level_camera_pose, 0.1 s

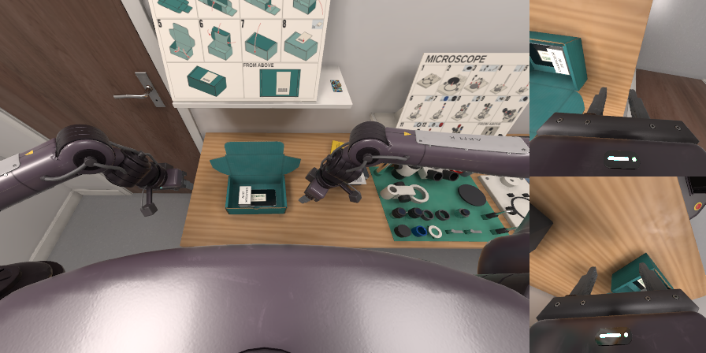R 152 556 263, -19 97 15, -58 1 -82, 77. L -269 522 261, 13 96 26, -99 14 -1, 39. Base. Head 0 60. Camera 668, 0 87 50, 100 0 0
R538639316481597515442501418077 L433631315513596526401514499039 B500500500 E500500

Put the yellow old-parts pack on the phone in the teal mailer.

R554638318483596521423500437077 L433630315513596526401514499039
